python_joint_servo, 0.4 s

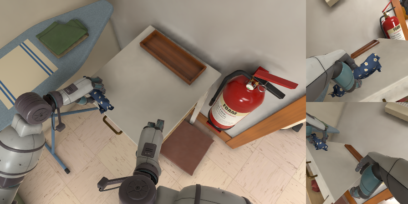R joints 114 31 -98 129 -151 86 -86, 626 59 130, 23 4 -97, 96 16 23, 60, tips 21 18 153, 30 98 155, 6 98 155. L joints 37 35 6 114 47 -64 -8, 723 362 66, 32 -11 -94, -89 30 -34, 19, tips 22 -38 152, 30 -76 154, 6 -78 154. Torso joints 412. Base. Camera 537 -27 782, 32 21 -93, 41 -91 -6
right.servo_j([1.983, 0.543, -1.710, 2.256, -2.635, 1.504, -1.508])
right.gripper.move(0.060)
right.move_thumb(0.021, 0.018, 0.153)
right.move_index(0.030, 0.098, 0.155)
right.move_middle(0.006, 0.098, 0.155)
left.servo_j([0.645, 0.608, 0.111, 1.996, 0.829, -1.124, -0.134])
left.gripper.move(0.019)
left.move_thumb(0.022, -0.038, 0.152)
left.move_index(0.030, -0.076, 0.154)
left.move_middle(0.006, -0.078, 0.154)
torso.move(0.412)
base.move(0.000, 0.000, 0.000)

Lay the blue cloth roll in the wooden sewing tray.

right.servo_j([1.984, 0.543, -1.709, 2.257, -2.634, 1.505, -1.508])
right.move_index(0.030, 0.097, 0.155)
right.move_middle(0.006, 0.098, 0.154)
left.servo_j([0.858, 0.554, -0.025, 1.883, 0.754, -1.191, -0.101])
left.gripper.move(0.004)
left.move_thumb(0.022, -0.041, 0.152)
left.move_index(0.030, -0.075, 0.153)
left.move_middle(0.006, -0.076, 0.154)
